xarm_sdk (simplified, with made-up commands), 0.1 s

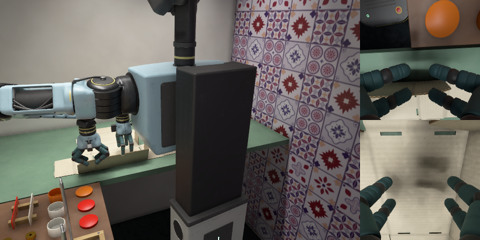R 432 86 42, -1 0 -100, -100 9 1, 76, tips 19 -46 131, 19 46 131, -19 46 131, -19 -46 131. L 308 256 72, 0 0 -100, 16 99 0, 21, tips 19 18 109, 19 -19 109, -19 -18 108, -19 19 108. Base. Camera -605 391 607, 81 -46 -37, -49 -87 1
right.set_servo_cartesian([432.3, 85.8, 42.0, 179.6, -0.2, -95.3])
right.set_gripper_position(575)
right.move_thumb(18.5, -46.0, 131.1)
right.move_index(18.6, 45.8, 131.1)
right.move_middle(-18.6, 45.8, 131.1)
right.move_ring(-18.6, -45.8, 130.9)
left.set_servo_cartesian([308.2, 255.7, 72.2, -179.9, 0.3, 170.6])
left.set_gripper_position(159)
left.move_thumb(18.6, 18.2, 108.6)
left.move_index(18.6, -18.9, 108.5)
left.move_middle(-18.6, -18.5, 108.4)
left.move_ring(-18.6, 18.8, 108.4)
base.move(0.0, 0.0, 0.0)

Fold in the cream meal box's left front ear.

right.set_servo_cartesian([431.7, 85.8, 27.7, 179.9, 0.1, -95.3])
right.set_gripper_position(574)
right.move_thumb(18.6, -45.3, 130.3)
right.move_index(18.6, 46.0, 131.5)
right.move_middle(-18.6, 46.0, 131.5)
right.move_ring(-18.6, -45.8, 131.6)
left.set_servo_cartesian([304.8, 250.9, 28.5, -179.8, -0.2, 174.5])
left.set_gripper_position(142)
left.move_thumb(18.6, 18.2, 109.6)
left.move_index(18.6, -17.9, 109.5)
left.move_middle(-18.6, -18.4, 109.4)
left.move_ring(-18.6, 17.8, 109.4)
